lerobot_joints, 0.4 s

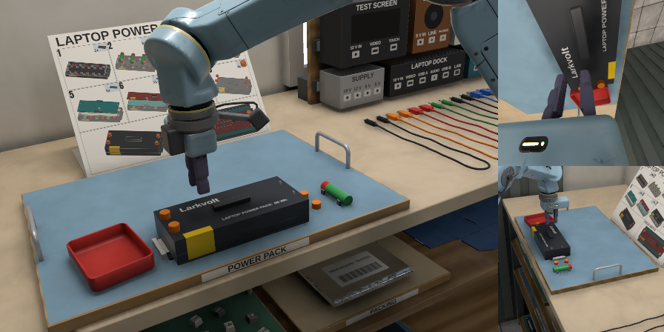R joints -27 29 17 86 -31 79 -66, 477 333 100, -1 -1 -100, -100 2 1, 22. Torso joints 399. Base. Camera -128 553 416, 82 -40 -42, -47 -88 -6
{"j1.pos": -27.1, "j2.pos": 28.8, "j3.pos": 17.1, "j4.pos": 86.3, "j5.pos": -31.1, "j6.pos": 79.1, "j7.pos": -65.6, "grip.pos": 30, "t1.pos": 399.1, "forward.pos": 0.0, "left.pos": 0.0, "turn_left.pos": 0.0}

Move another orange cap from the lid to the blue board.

{"j1.pos": -32.4, "j2.pos": 34.3, "j3.pos": 17.0, "j4.pos": 78.1, "j5.pos": -33.4, "j6.pos": 82.5, "j7.pos": -62.5, "grip.pos": 30, "t1.pos": 399.1, "forward.pos": -0.2, "left.pos": 0.0, "turn_left.pos": 0.0}
